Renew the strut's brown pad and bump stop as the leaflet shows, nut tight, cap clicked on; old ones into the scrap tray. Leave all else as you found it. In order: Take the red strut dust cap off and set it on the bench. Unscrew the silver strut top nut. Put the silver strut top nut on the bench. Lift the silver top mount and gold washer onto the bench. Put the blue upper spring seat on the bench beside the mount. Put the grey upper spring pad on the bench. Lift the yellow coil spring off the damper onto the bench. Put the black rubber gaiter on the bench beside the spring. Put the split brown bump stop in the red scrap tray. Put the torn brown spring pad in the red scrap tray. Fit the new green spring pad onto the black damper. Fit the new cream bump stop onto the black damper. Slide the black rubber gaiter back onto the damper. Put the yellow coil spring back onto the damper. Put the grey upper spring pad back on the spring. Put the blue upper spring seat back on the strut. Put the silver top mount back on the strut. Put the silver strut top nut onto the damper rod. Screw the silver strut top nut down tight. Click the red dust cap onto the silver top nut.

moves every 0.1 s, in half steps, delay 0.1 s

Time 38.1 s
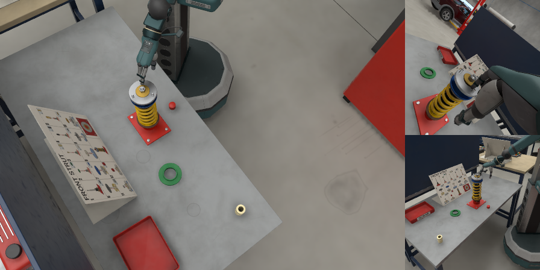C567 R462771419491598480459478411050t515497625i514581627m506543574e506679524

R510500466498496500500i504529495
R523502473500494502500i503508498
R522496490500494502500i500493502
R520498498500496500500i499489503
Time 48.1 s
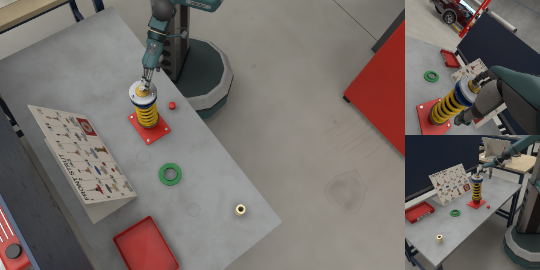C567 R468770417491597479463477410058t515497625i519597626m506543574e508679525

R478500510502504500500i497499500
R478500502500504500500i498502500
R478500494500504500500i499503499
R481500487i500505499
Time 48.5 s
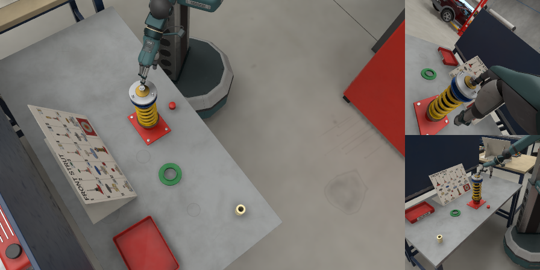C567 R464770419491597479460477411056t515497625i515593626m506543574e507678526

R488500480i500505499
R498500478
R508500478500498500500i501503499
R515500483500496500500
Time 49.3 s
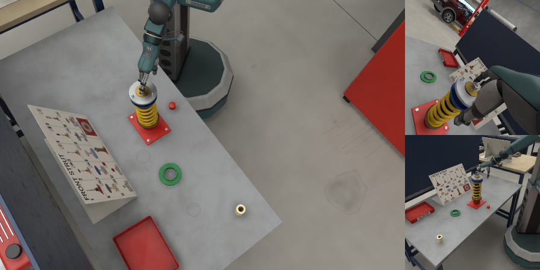C567 R465770413492597479462478410061t515497625i516602624m506543574e506680521

Ri500493502
hold
Ri499493501
hold
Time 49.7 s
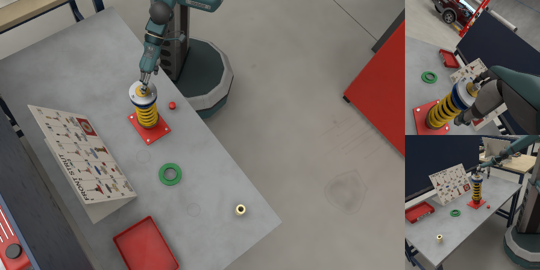C567 R466770413492597479463478410059t515497625i517599625m506543574e507680522

R498500500500500500500t500507499i499498500
R499496494t500510496i498500500
R500488490500498500500t499510492
R498476490502498502500t500511485
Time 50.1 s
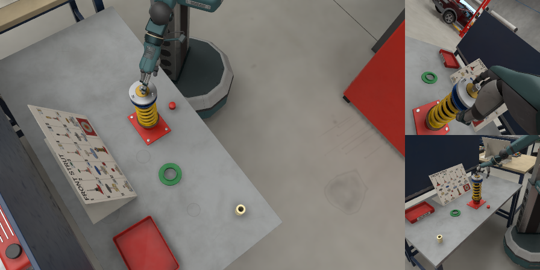C567 R466769412492597479463478410050t516505623i516598625m506543574e506680521

R495470493505496503500t501510485
R486476492511492506500t501512489
R481484487516488509500t499502499i500496501
R477490484521484512500t500510497i501478501m500500498
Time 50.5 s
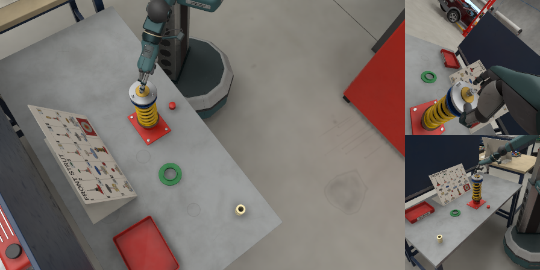C567 R464764411489598484468482407037t516518607i515598625m506543574e506680521

R475490484523482512500t501504499i500493499m500500501
R473490485523482512500i500494491m500500501
R475490486520482510500i500495481
R482494489516486507500i501492484
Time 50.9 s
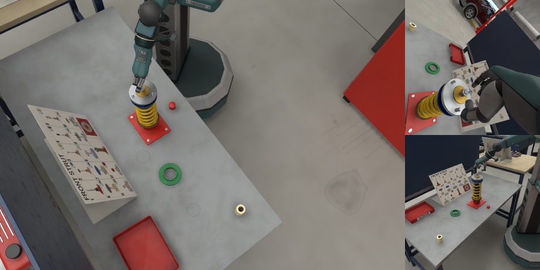C567 R459762408482598498481495402025t517523606i515584621m506543574e504683516

R489496494509492504500i501491490
Rt500504499i500498501
Rt501515495i502488496m500500497
Rt500499500i501497499m500501500
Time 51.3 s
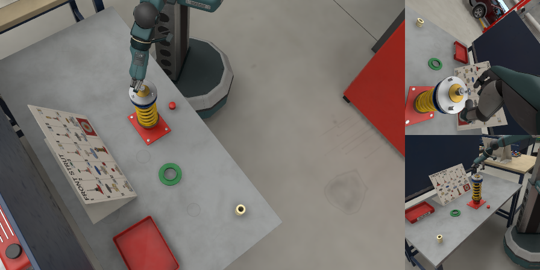C567 R456762407479598503486500401019t517525606i516575610m506543574e502685512

Rt500504498i502487494m500500498
Rt499492502i499502501m500500501
Rm500500501
Ri499506502
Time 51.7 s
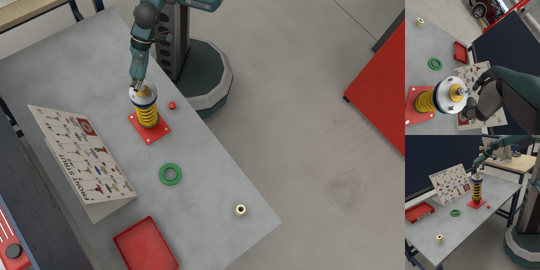C567 R456762407479598503486500401013t517527605i517567606m506544573e502685512

hold
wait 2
R505508495500498500500
R510518488
R510532488500498500500
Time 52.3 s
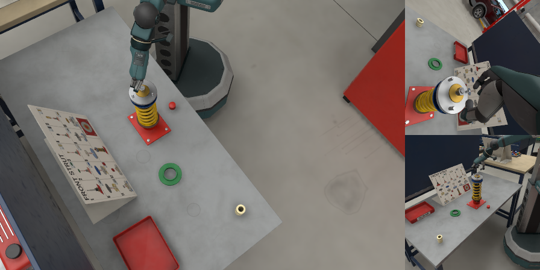C567 R457762407479598503486500401019t516524606i517571608m506544574e502685512

R508538490500498500500
R505534495
R502526498
R500514500
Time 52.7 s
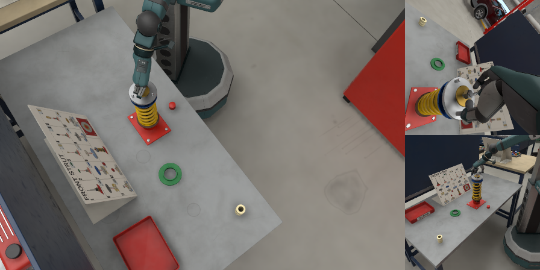C567 R458769405479598503488500401019t516524606i517571608m506544574e501687509

hold
R502500500
Rt501504500i501495500
hold
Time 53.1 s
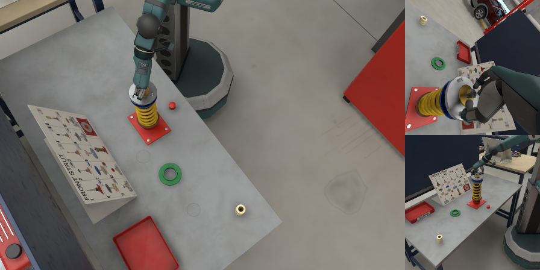C567 R458771404479598502488500401019t516524606i517571608m506544574e501687509

Rt501504500i501495500
Ri500495500
Rt500502500i500495500
Rt500502500i500495500
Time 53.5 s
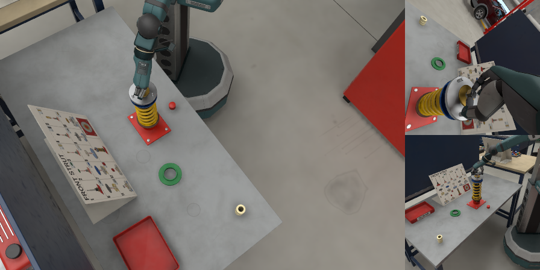C567 R459771404479598502488500401011t518528606i518564608m506544574e501687509

Rt500503500i500499500
Rt500499500i500499499
Rt500502499i501496498m500500498
Rt500505498i501493497m500500497
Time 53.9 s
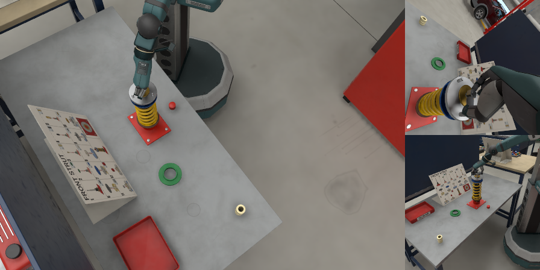C567 R459771404479598502488500401009t517529606i518562608m506544574e501687509

Ri501493497m500500497
Rt501507497i501492497m500500497
Rt501507497m500500497
Rm500500497
